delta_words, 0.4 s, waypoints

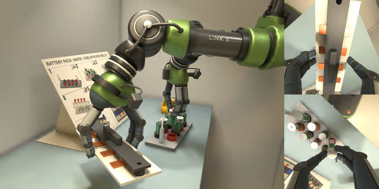R 110 231 707, 0 100 1, 42 1 -91, 17, tips 0 -18 145, 12 15 146, -12 16 147. L -52 225 437, 0 100 0, -85 0 -53, 74, tips 0 46 145, 12 -45 146, -12 -45 147. Base. Camera 348, 1 25 97, 100 -4 0

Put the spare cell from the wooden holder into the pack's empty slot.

R down 22 away 2 tipaway 0 close 14t500509497i500493498m500491497 L up 1 close 15t500477497i500519497m500519498 B500500500
